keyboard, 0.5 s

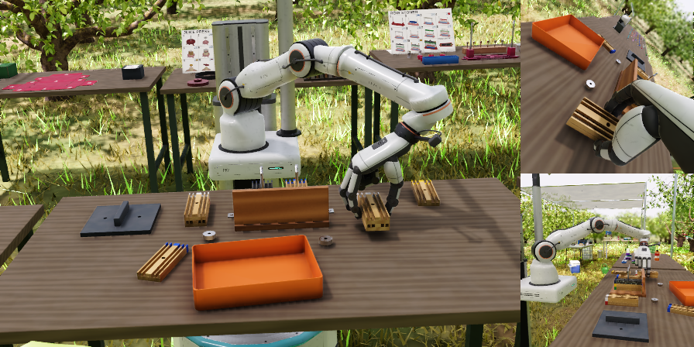R 250 617 1400, -1 100 1, -100 -1 2, 50, tips 21 31 176, 34 103 178, 9 103 177, -14 60 80, -31 60 72. Base. Camera 667, -2 34 94, 100 5 0

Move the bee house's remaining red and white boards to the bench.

> d1 f27 s1 x15 thumb 0 -3 1 index 0 1 0 middle 0 1 0
